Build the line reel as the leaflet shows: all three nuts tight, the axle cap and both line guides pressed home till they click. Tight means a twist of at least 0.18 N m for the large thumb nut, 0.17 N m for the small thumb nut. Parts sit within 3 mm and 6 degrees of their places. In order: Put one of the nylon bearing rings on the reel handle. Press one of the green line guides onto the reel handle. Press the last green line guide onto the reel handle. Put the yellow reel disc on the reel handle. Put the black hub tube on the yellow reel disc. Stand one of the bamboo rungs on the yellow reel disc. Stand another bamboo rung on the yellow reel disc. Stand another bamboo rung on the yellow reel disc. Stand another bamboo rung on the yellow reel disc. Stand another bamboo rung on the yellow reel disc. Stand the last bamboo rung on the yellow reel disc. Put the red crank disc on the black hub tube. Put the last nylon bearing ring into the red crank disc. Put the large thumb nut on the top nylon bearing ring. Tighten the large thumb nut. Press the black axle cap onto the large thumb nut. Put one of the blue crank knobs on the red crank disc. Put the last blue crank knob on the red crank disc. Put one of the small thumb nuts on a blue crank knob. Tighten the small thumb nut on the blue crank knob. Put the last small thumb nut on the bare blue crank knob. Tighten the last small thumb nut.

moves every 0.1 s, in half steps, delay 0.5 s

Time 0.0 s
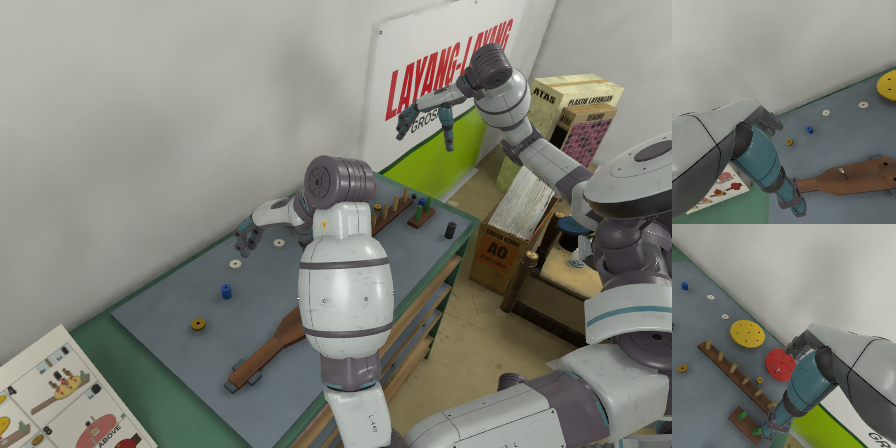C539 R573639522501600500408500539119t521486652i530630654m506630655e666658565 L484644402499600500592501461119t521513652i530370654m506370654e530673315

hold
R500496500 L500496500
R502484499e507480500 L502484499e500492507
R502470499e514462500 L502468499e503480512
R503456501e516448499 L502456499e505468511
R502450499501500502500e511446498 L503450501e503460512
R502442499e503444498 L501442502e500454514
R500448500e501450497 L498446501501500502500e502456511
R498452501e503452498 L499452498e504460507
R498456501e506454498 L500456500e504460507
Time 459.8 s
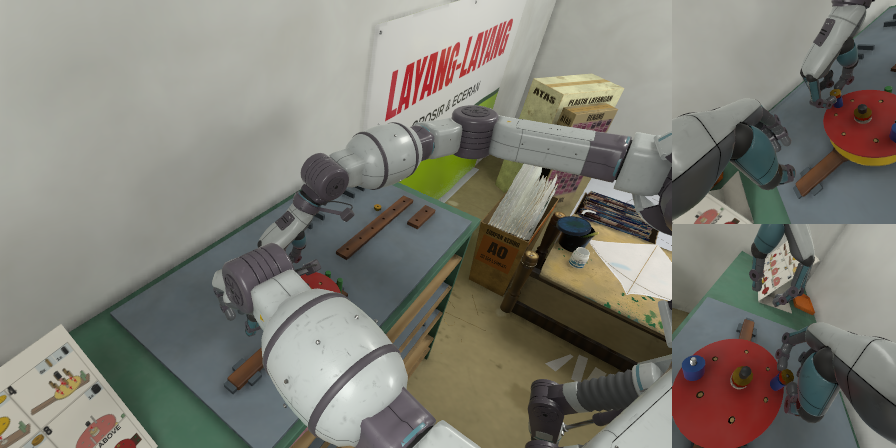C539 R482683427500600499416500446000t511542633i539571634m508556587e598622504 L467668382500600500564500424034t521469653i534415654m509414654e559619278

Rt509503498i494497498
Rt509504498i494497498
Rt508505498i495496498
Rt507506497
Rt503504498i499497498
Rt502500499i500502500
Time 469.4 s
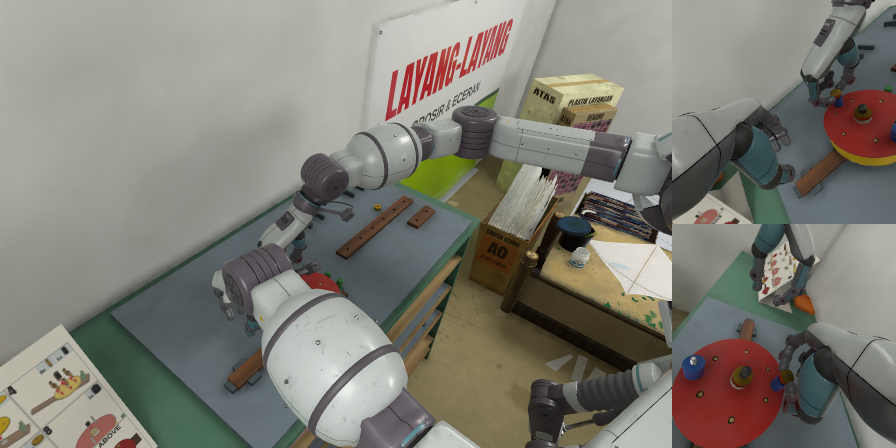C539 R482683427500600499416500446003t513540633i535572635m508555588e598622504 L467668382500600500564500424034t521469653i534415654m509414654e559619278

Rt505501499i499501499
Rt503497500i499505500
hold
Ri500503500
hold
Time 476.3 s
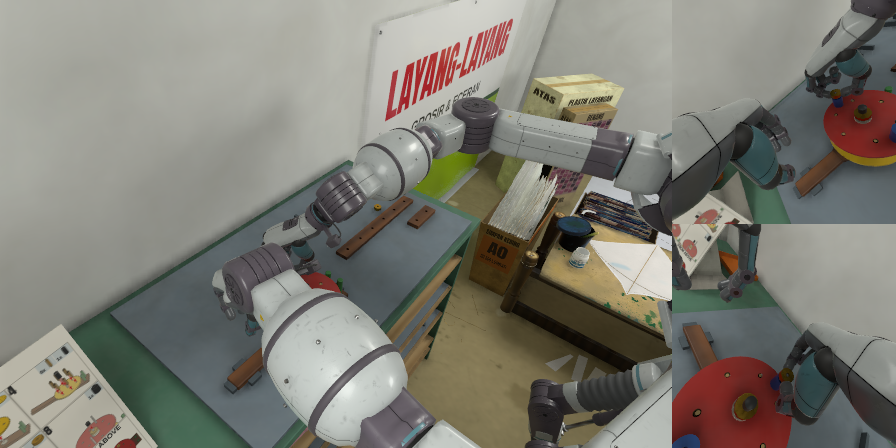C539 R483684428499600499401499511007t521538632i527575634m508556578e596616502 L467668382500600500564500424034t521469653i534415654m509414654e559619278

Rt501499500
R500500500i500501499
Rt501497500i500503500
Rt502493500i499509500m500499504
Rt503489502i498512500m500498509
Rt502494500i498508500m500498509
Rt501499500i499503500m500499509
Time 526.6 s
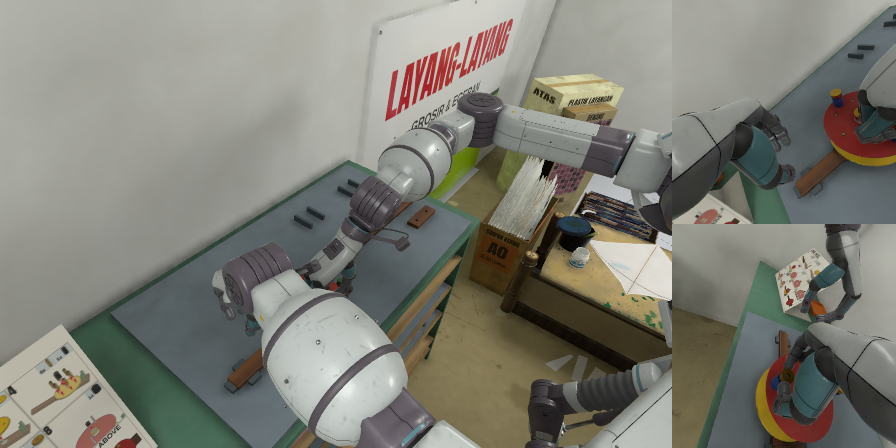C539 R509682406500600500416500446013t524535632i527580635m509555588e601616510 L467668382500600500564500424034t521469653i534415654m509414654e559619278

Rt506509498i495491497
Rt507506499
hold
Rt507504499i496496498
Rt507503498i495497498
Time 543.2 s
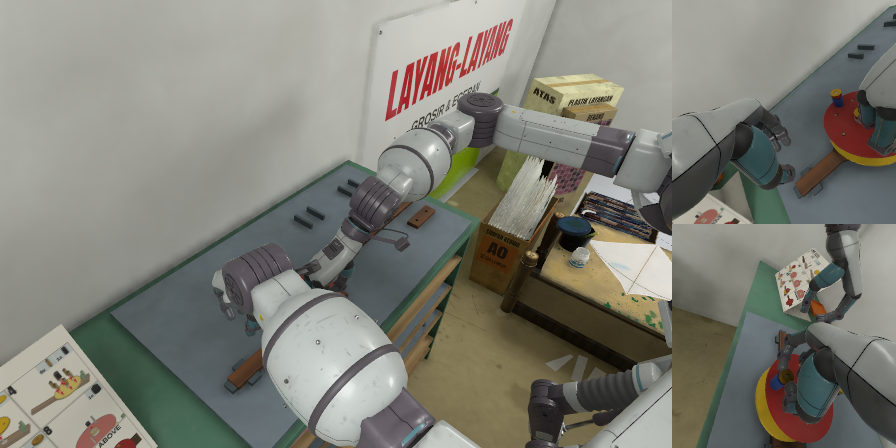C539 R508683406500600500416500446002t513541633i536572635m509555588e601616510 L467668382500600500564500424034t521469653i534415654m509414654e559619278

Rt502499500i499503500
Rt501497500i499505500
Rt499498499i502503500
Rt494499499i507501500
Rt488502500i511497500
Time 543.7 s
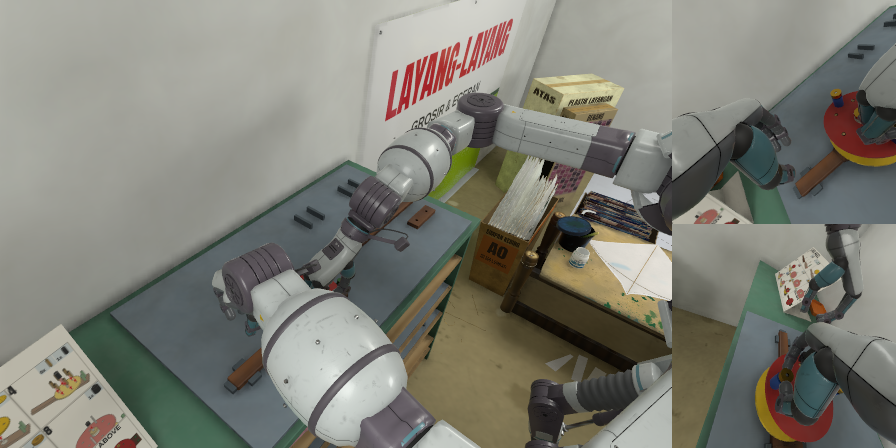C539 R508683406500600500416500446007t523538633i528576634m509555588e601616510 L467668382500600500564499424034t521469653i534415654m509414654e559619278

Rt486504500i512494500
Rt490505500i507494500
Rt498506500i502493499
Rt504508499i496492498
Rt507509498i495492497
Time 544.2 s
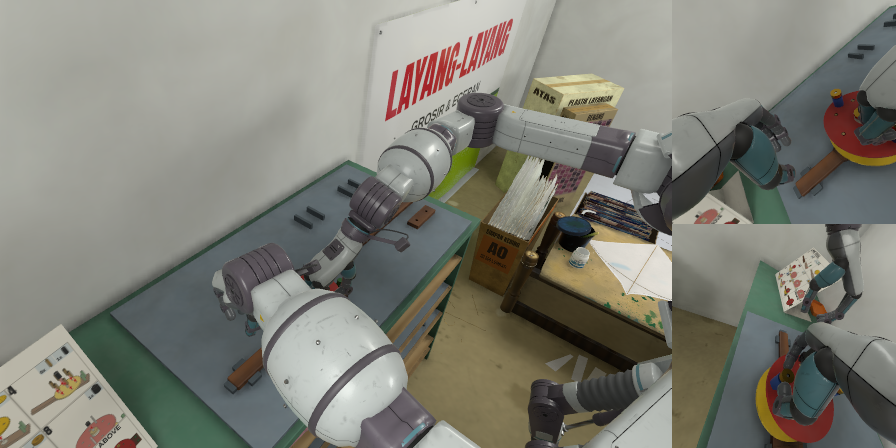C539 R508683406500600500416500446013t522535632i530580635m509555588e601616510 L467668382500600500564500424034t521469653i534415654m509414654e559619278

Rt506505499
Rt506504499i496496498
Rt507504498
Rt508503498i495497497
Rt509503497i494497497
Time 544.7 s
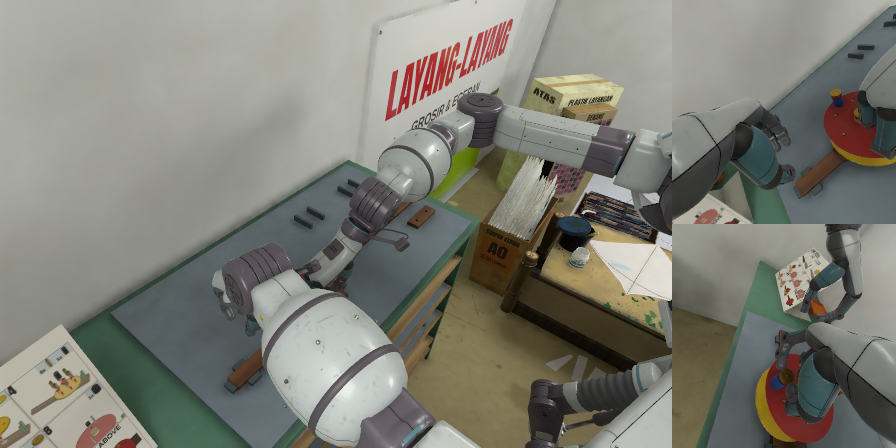C539 R508683406500600500416500446001t511542633i540571634m509555588e601616510 L467668382500600500564500424034t521469653i534415654m509414654e559619278

Rt509504497i493497497
Rt509505497i494496497
Rt508506497i496495497
hold
Rt503499500i499501500
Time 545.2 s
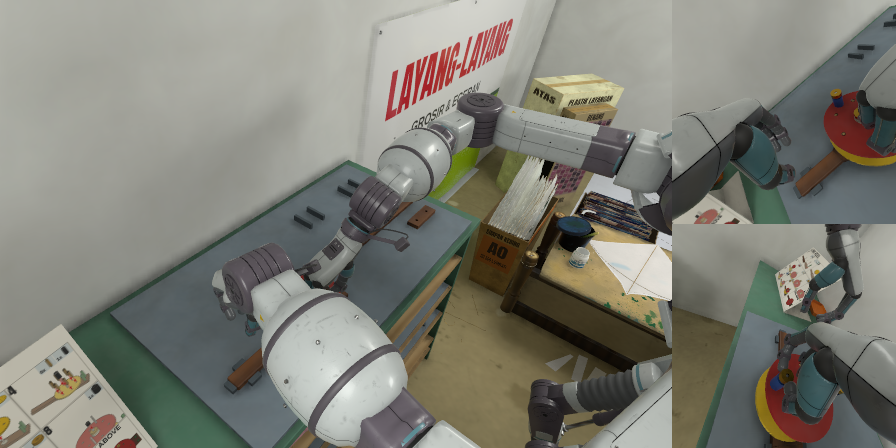C539 R508683406500600500416500446002t514541633i537572635m509555588e601616510 L467668382500600500564500424034t521469653i534415654m509414654e559619278

Rt501497500i499504500
Ri500505500
Rt496499500i504503500
Rt490501500i509499500
Rt487503500i513495500
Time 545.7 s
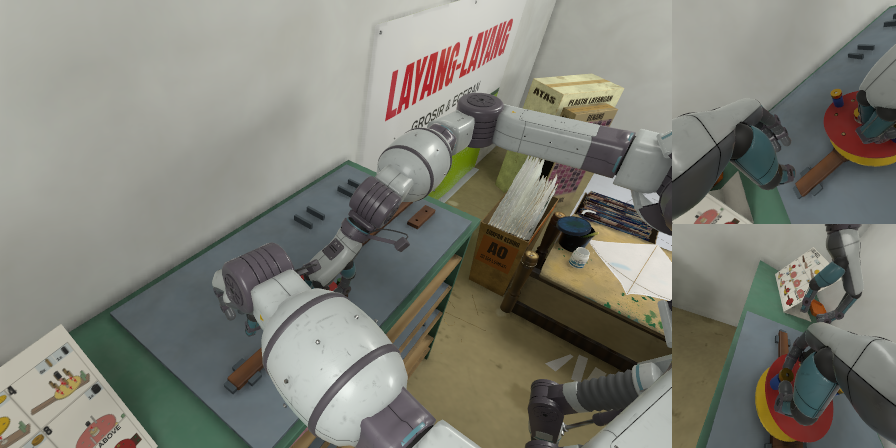C539 R508683406500600500416500446007t523538633i528576635m509555588e601616510 L467668382500600500564499424034t521469653i534415654m509414654e559619278

Rt488504500i510494500
Rt495506499i504494499
Rt502508499i498493498
Rt506509498i495491497
Rt507506499
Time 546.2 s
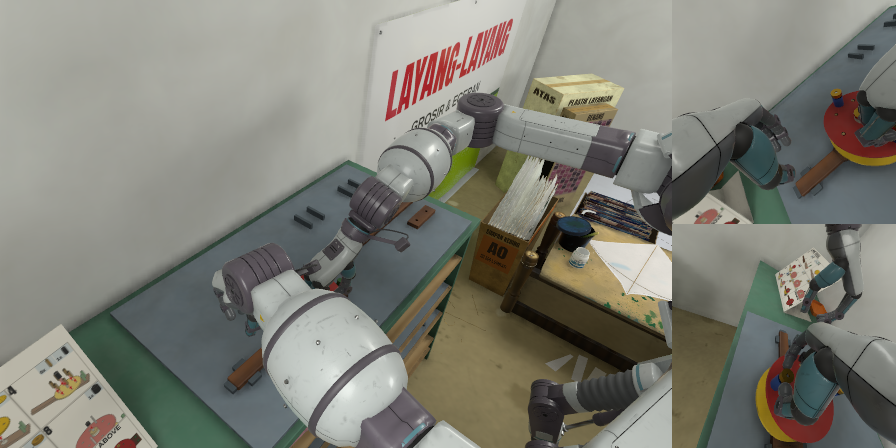C539 R508683406500600500416500446012t520535633i531580635m509555588e601616510 L467668382500600500564500424034t521469653i534415654m509414654e559619278

Rt506504499i496495498
Rt506503499i495496498
Rt507503498i495496498
Rt508503498i494497498
Rt509504497i494497497
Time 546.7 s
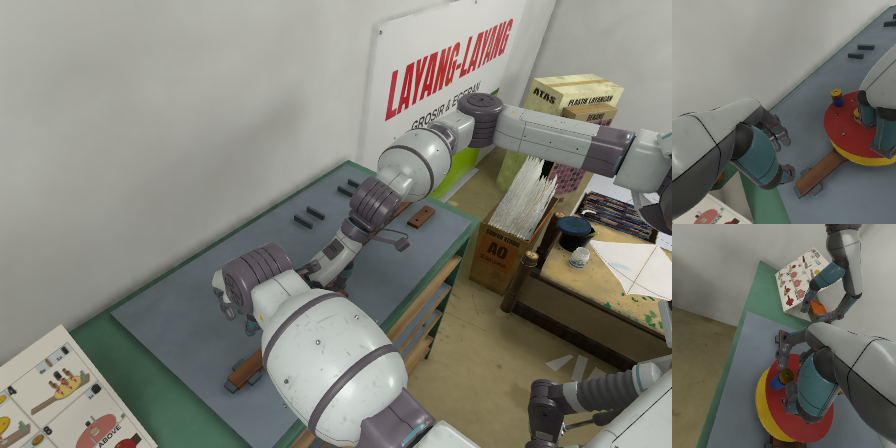C539 R508683406500600500416500446000t511543632i539571634m509555588e601616510 L467668382500600500564500424034t521469653i534415654m509414654e559619278

Rt509504497i494496497
Rt509505497i496495497
Rt508506497i497495497
Rt505506498
Rt502503499i499498499
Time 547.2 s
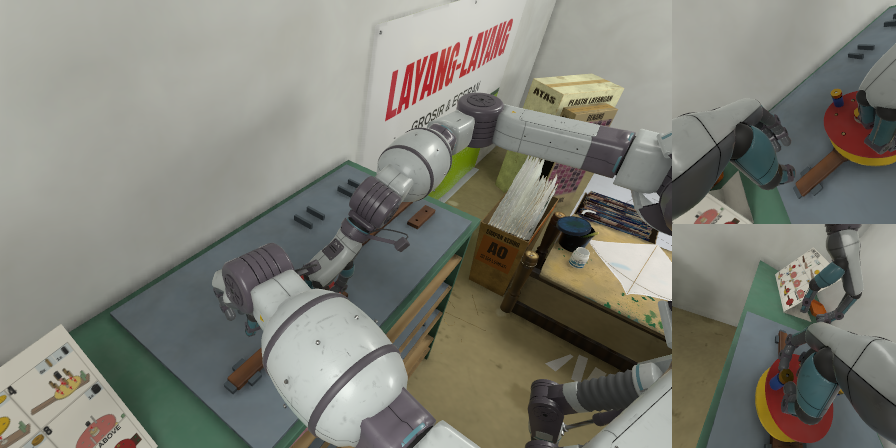C539 R508683406500600500416500446003t515540633i535573635m509555588e601616510 L467668382500600500564500424034t521469653i534415654m509414654e559619278

Rt501499499i500503500
Rt501497499i500505500
hold
hold
hold
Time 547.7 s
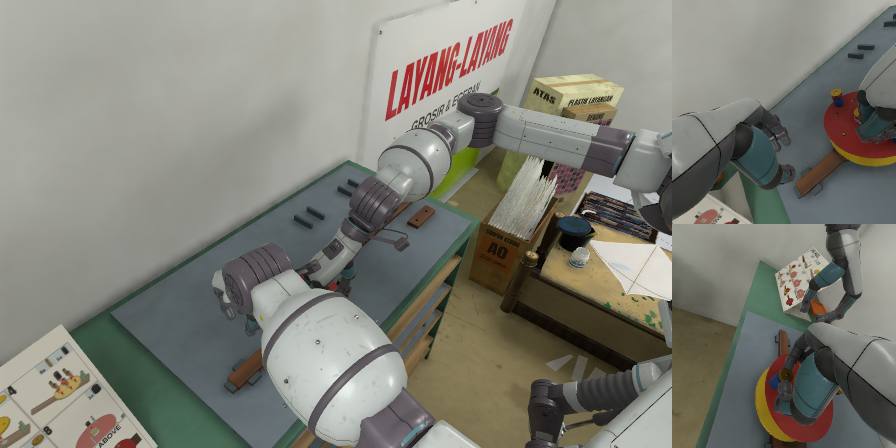C539 R508683406500600500416500446008t524537633i527576634m509555588e601616510 L467668382500600500564499424034t521469653i534415654m509414654e559619278

hold
hold
Rt499500501i499502501m500499504
Rm500499505
Ri500500501
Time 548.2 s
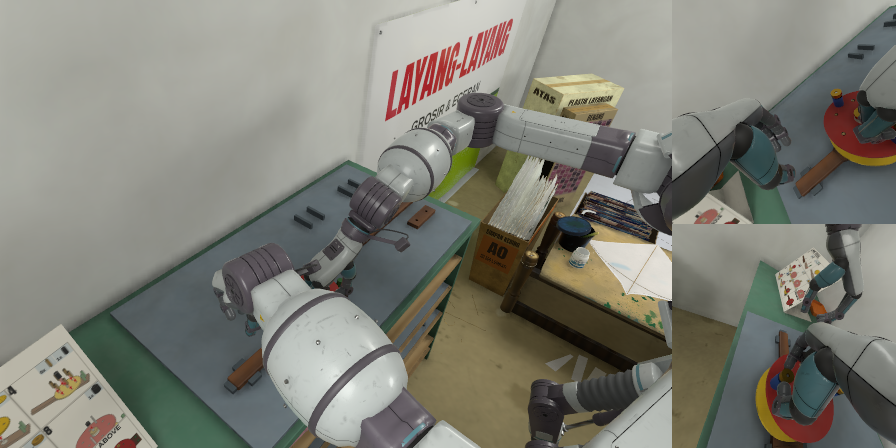C539 R508683406500600500416500446014t525534632i527581634m509555588e601616510 L467668382500600500564500424034t521469653i534415654m509414654e559619278

Rt500504500i500495500
Rt500505500
Ri500495500
Rt500498500i500495500
Rt500498499i500499499
Rt501501499i501498498m500500498
Rt501505498i501496497m500499496
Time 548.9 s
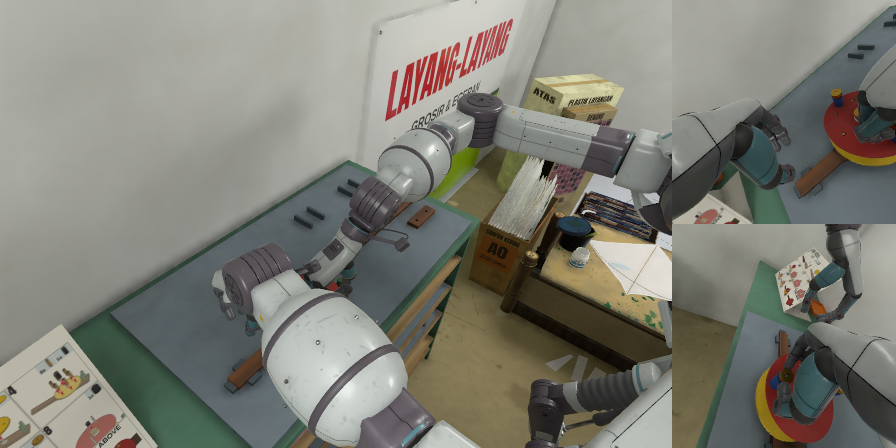C539 R508683406500600500416500446011t524535633i526580635m509554593e601616510 L467668382500600500564500424034t521469653i534415654m509414654e559619278

hold
Rt500505499i500495499m500500496
Rm500500496
Rm500500496
Rt500506498i501494498m500500496
Rm500500496
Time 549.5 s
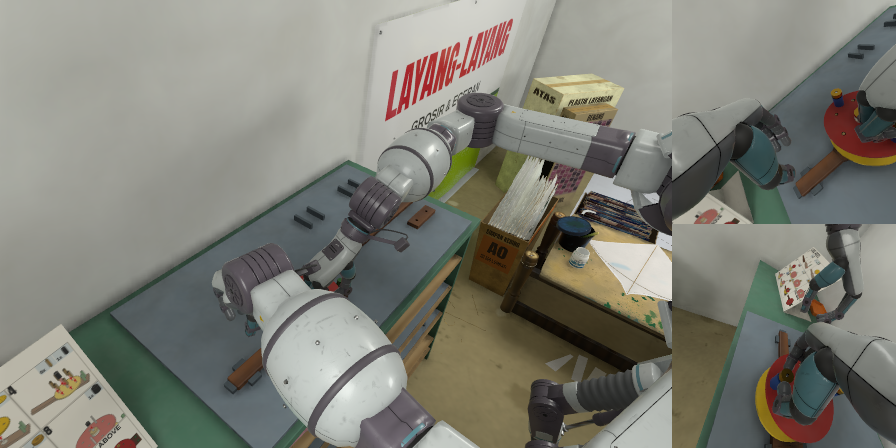C539 R508683406500600500416500446009t524536633i527577635m509554591e601616510 L467668382500600500564499424034t521469653i534415654m509414654e559619278

hold
Rm500500497
hold
Rm500501498
hold
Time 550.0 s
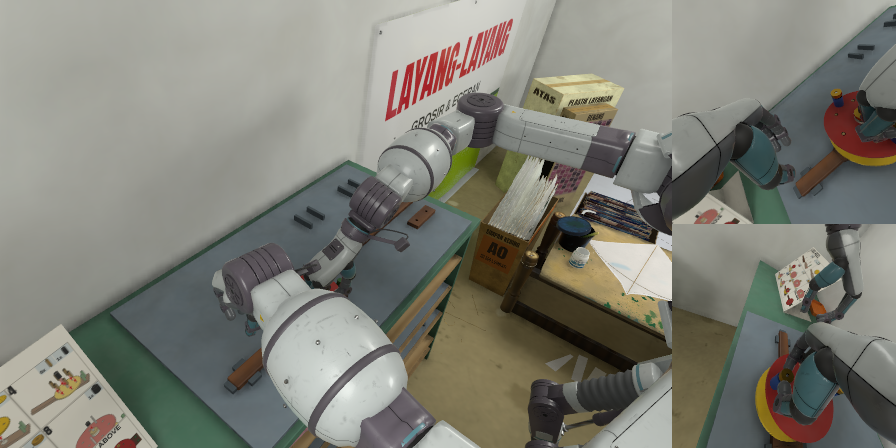C539 R508683406500600500416500446008t524537633i526576635m509553585e601616510 L467668382500600500564500424034t521469653i534415654m509414654e559619278

Rm500502498
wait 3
Rt501504499i501497499m500500501
Rt500499500i500503500m500500503
Rt499497500i501505500m500499504
Rt495498500i505503500
Rt489500500i510499500m500500503
Rt486504500i512495500
Rt489505500i509494500m500500502
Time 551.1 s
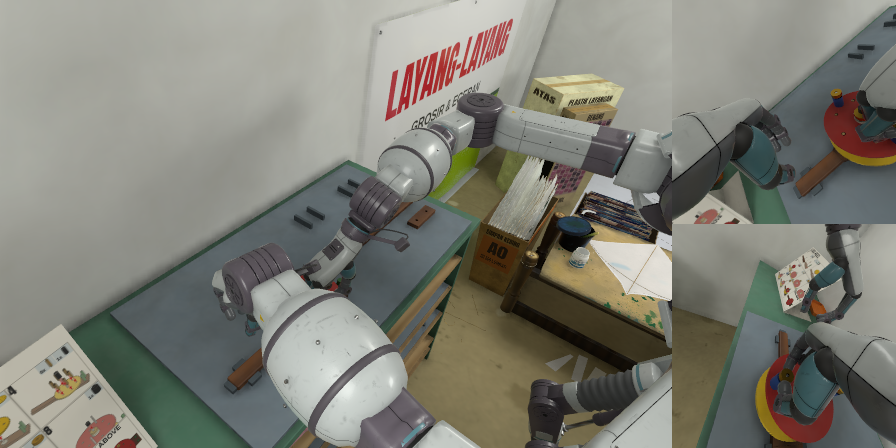C539 R508683406500600500416500446009t524537633i527576635m509556579e601616510 L467668382500600500564500424034t521469653i534415654m509414654e559619278

Rt496506499i504494499m500500502
Rt503508499i498492498
Rt506509498i495491497
Rt506506499m500500501
Rt506504499i496495498
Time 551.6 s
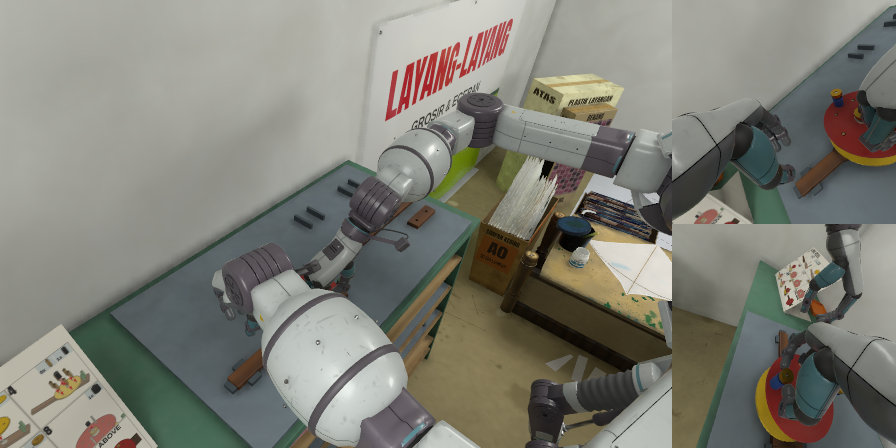C539 R508683406500600500416500446010t514536633i536578635m509555584e601616510 L467668382500600500564499424034t521469653i534415654m509414654e559619278

Rt506503499i495496498
Rt507503498i494496497m500500501
Rt508503498i494497497
Rt509503498i494496497
Rt510504497i495496497
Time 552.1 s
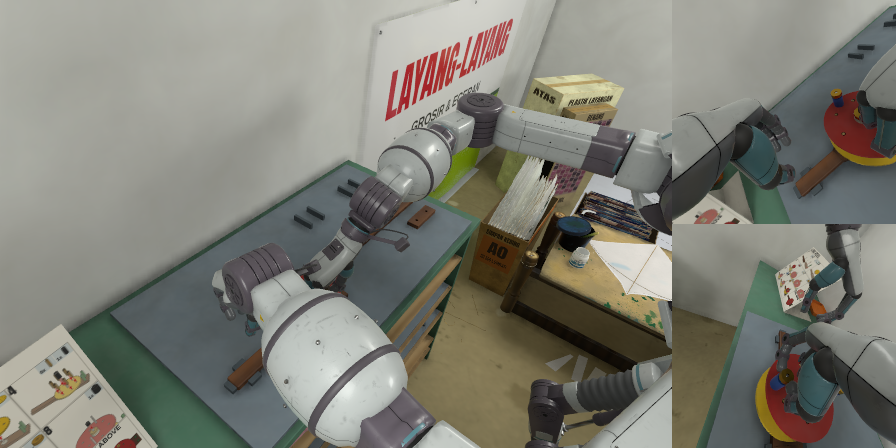C539 R508683406500600500416500446000t511543633i539570635m509555586e601616510 L467668382500600500564500424034t521469653i534415654m509414654e559619278

Rt509505497i495495497
Rt508506497
Rt503499500i498501500
Rt502498500i500504500
Rt501497500i501505500
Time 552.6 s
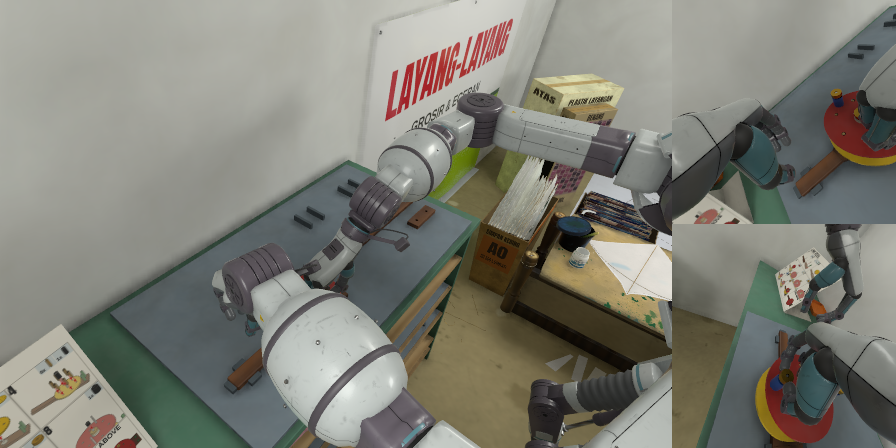C539 R508683406500600500416500446005t516539633i532574636m509555587e601616510 L467668382500600500564500424034t521469653i534415654m509414654e559619278

Rt498498499i503503499
Rt492500500i508500500
Rt487503500i512496500
Rt487505500i511494500
Rt493506500i506494500
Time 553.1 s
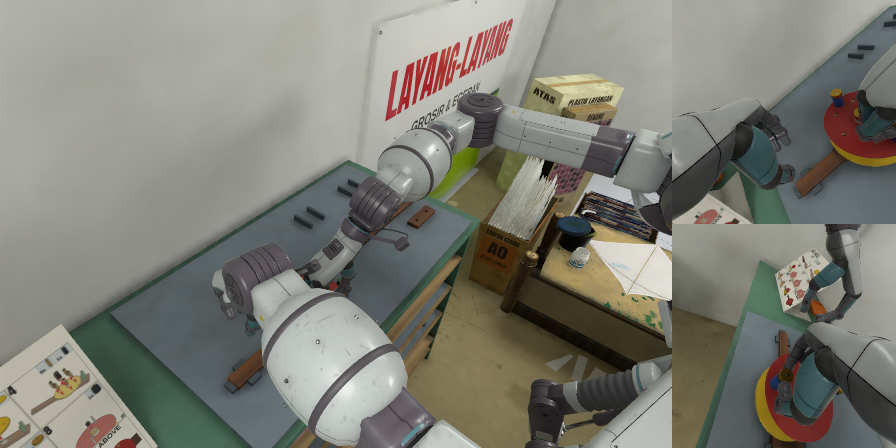C539 R508683406500600500416500446010t523536634i527577636m509555587e601616510 L467668382500600500564499424034t521469653i534415654m509414654e559619278

Rt500507499i500493499
Rt505509499i495491498
Rt506508498i495492497
Rt506505499i496495498
Rt506504498i496496497
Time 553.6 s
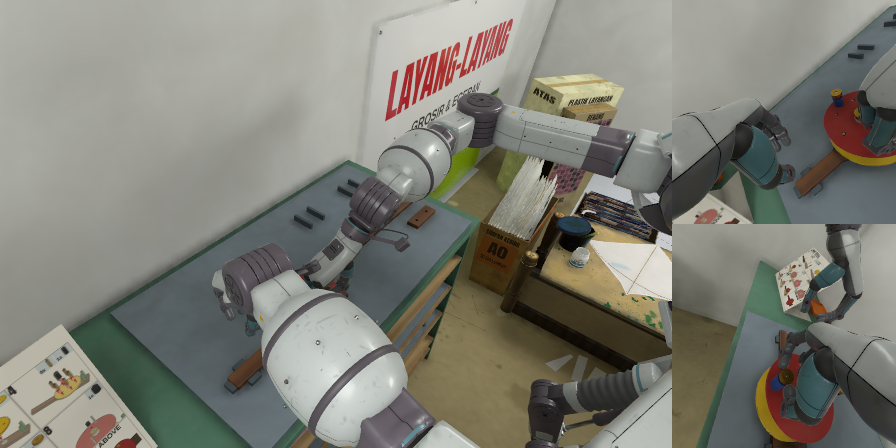C539 R508683406500600500416500446009t512537633i539577635m509555587e601616510 L467668382500600500564500424034t521469653i534415654m509414654e559619278

Rt507503498i495496497
Rt508503498i494496497
Rt509503498i494496497
Rt510504497i495496497
Rt510505497i495495497
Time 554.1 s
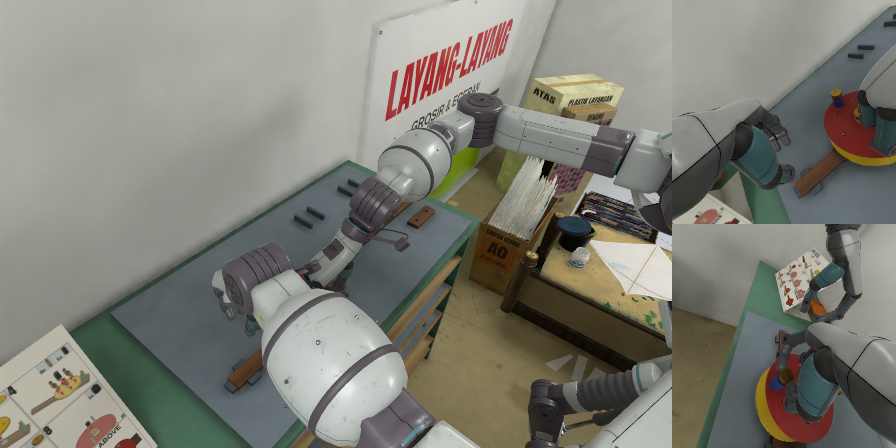C539 R508683406500600500416500446000t511543633i538571635m509555587e601616510 L467668382500600500564500424034t521469653i534415654m509414654e559619278

Ri496495497
Rt507507497
Rt503499500i499502500
Rt502497500i500505500
Rt500498500i502504500
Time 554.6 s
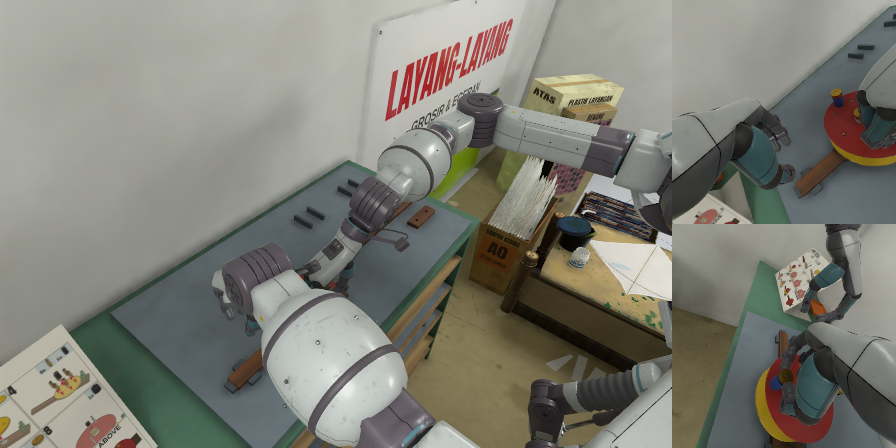C539 R508683406500600500416500446006t517538633i531574636m509555587e601616510 L467668382500600500564500424034t521469653i534415654m509414654e559619278

Rt495499499i506502499
Rt489501500i511498500
Rt486504500i512495500
Rt490505500i508494500
Rt497507499i502493499
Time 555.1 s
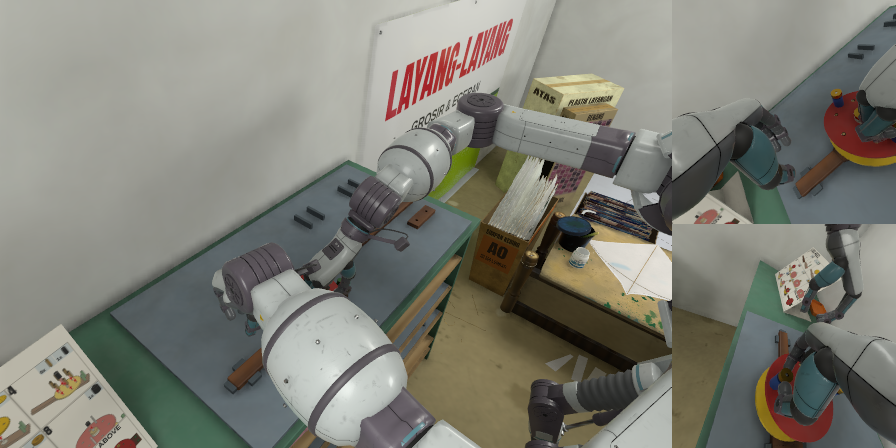C539 R508683406500600500416500446010t523536634i527578636m509555587e601616510 L467668382500600500564499424034t521469653i534415654m509414654e559619278

Rt504508498i497492498
Rt506509498i495491497
Rt506505499i495494498
Rt506504499
Rt506503499i495496498
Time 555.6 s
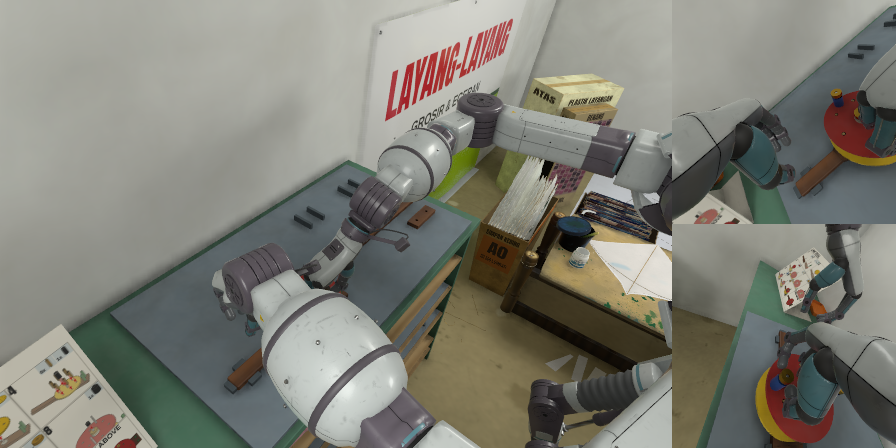C539 R508683406500600500416500446007t510538633i540576635m509555587e601616510 L467668382500600500564500424034t521469653i534415654m509414654e559619278

R500502500t507503498i495496497
Rt509503498i495497497
Rt511503498i495496497
Rt511504498i495496497
Rt511505498i495495498
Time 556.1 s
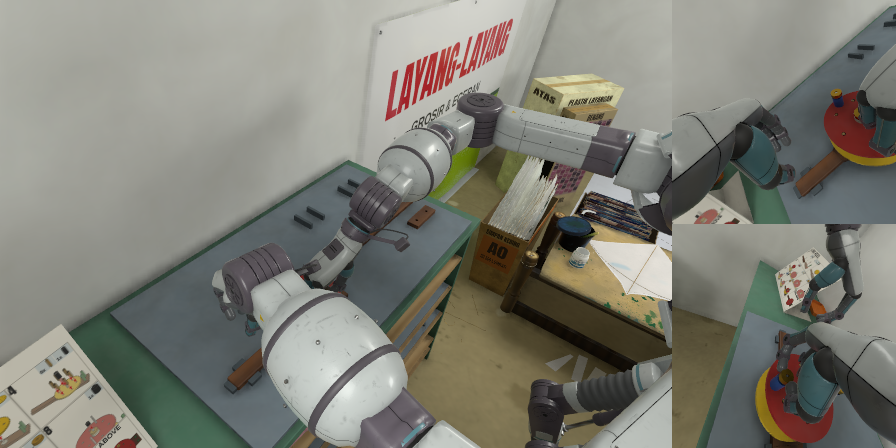C539 R508683406500600500416500446000t512542633i538571635m509555587e601616510 L467668382500600500564500424034t521469653i534415654m509414654e559619278

hold
Rt506505498i498496498
Rt504501499i500500499
Rt503498499i500505499
Rt503497500i500505500
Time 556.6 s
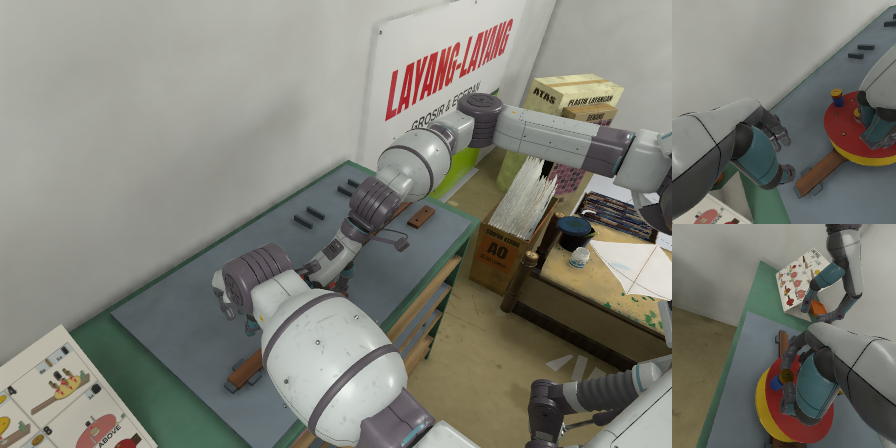C539 R508683406500600500416500446006t517538633i531574635m509555587e601616510 L467668382500600500564499424034t521469653i534415654m509414654e559619278

hold
hold
hold
hold
Ri499501500m500500502
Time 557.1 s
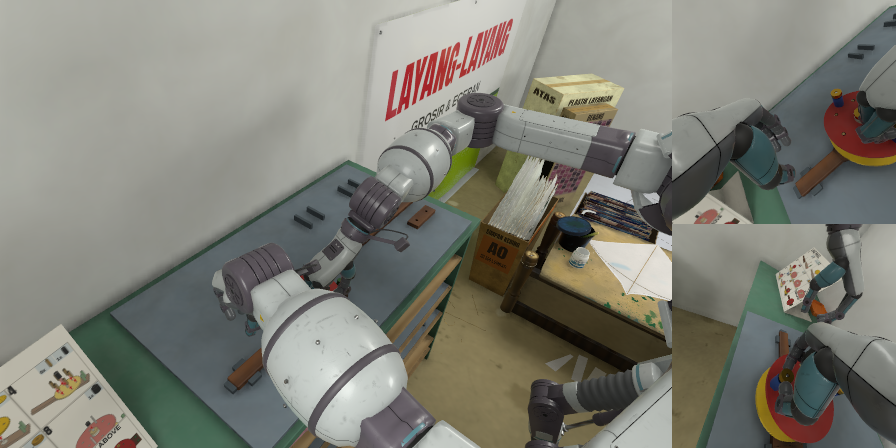C539 R508683406500600500416500446009t522537633i527577635m509555587e601616510 L467668382500600500564499424034t521469653i534415654m509414654e559619278

Ri499502500m500499506
Ri499502500
Rt500501500i499500500
hold
R502502500i500499500
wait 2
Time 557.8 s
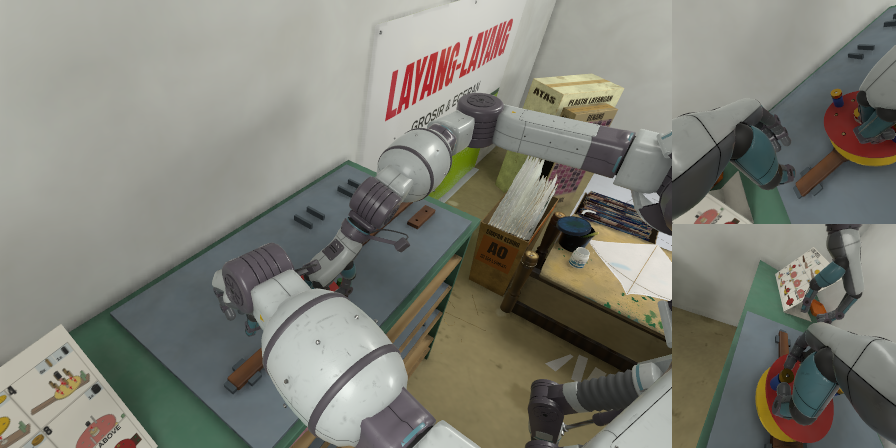C539 R508683406500600500416500446014t524534633i526581635m509555589e601616510 L467668382500600500564500424034t521469653i534415654m509414654e559619278

hold
Rt500503500i501496500
Rt500504500i501495500
Rt500501500i501495500
Rt500499500i500499500
Rt501507497i501493497m500500498
Rt501514494i502487493m500499496
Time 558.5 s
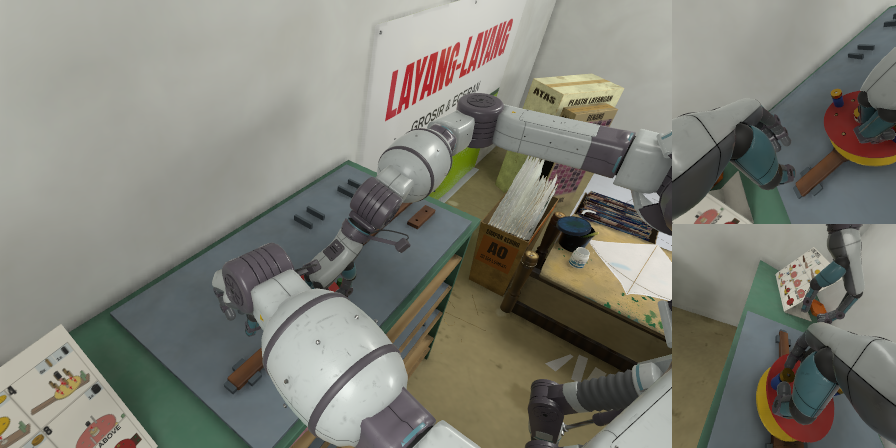C539 R509683406500600500416500446012t524535633i526581635m509554593e601616510 L467668382500600500564500424034t521469653i534415654m509414654e559619278

Rt501512495i502489494
Rt501509497i501491497m500500496
Ri501492497m500500496
Rm500500496
Rt502510496i502490496m500500496
Rt502512495i502488495m500500496
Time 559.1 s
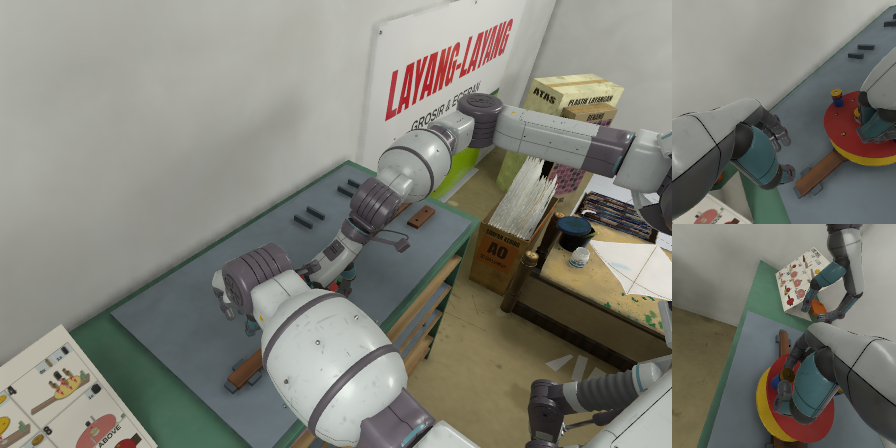C539 R509683406500600500416500446007t524538633i527576635m509554590e601616510 L467668382500600500564499424034t521469653i534415654m509414654e559619278

Rt502515493i503486493m500500496
R500500502500508500500t502517492i503484491m500500497
R500500502500516500500t503519491i504482490m500501497
R500498502500522500500t503518492i503483491e495492495
R500498500500524500500m500502498
